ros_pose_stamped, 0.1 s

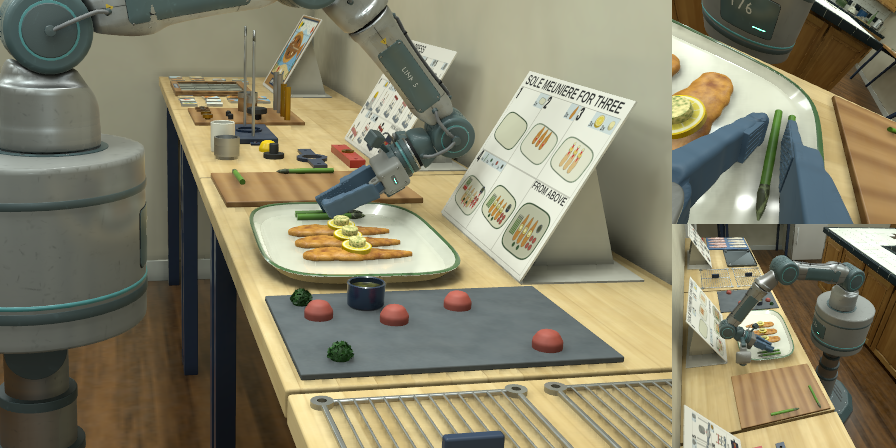R 499 112 34, -83 19 -52, 13 98 16, 20. Base. Camera 9 -1530 430, 29 93 -25, 96 -29 3
pose: {position: {x: 0.4988, y: 0.1119, z: 0.0341}, orientation: {x: -0.016, y: -0.873, z: -0.101, w: 0.477}}
gripper: {position: 0.0197}
base: {forward: 0.0000, left: 0.0000, turn_left: 0.000}

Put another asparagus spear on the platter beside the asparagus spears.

pose: {position: {x: 0.4917, y: 0.1275, z: 0.0619}, orientation: {x: 0.026, y: -0.872, z: -0.078, w: 0.482}}
base: {forward: 0.0000, left: 0.0001, turn_left: 0.000}
